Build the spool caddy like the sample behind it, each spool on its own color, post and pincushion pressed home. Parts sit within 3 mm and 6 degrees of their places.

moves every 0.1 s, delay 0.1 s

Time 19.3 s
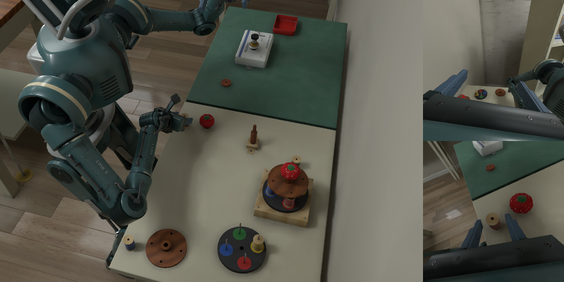C550 R475770508540561568586501449050e444740396 L508655500483507402404523518110e492718579

R501504503501500500500
hold
hold
R500499500500500500460
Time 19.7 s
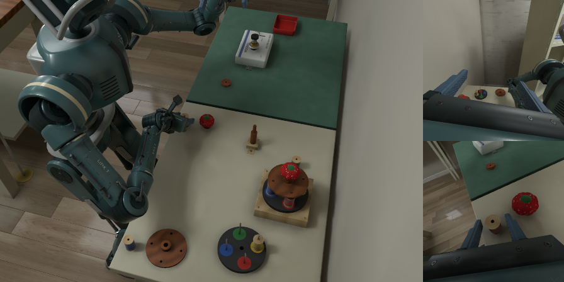C550 R476772509540561569586501449050e443741397 L508655500483507402405523518110e492718579

R500499500500500500460
R500500500500500500460
R500500500500500500462
hold
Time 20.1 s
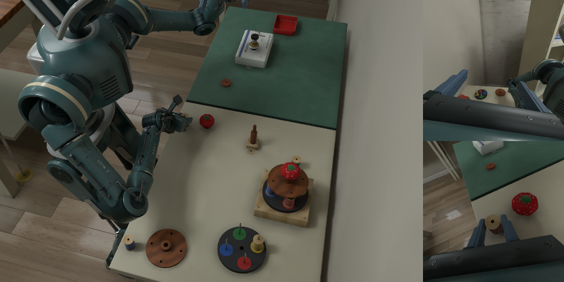C550 R476772509540561569586501449029e443741397 L508655500483507402405523518110e492718579

hold
R500499500
R501490498
R503481493500502500500
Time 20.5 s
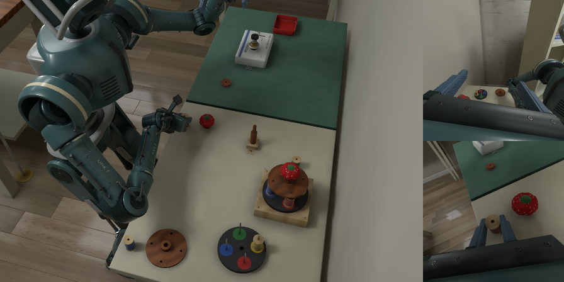C550 R476772509540561569586501449028e444741397 L508655500483507402405523518110e492718579

R509481477500508500500
R516485461500514500500e483496477
R520489451500517500500
R521492448500518500500
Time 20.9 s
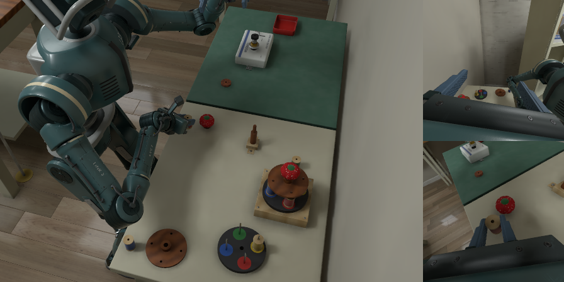C550 R481764497549561562578501437028e441738391 L508655500483507402405523518110e492718579

R521493448500519500500
R520493447500519500500
R520492447500518500500
R520492447500518499500
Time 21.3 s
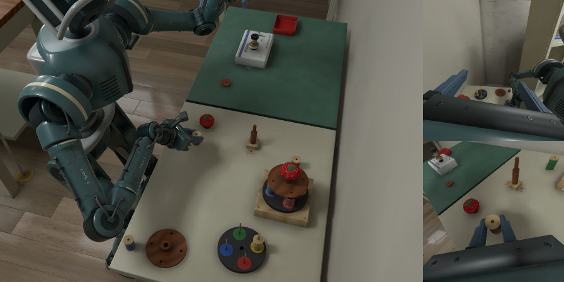C550 R491761471566561544555502417028e429732376 L508655500483507402405523518110e492718579

R520492447500519499500
R519493447499519500500
R519493447499518500500
R519492447500518500500
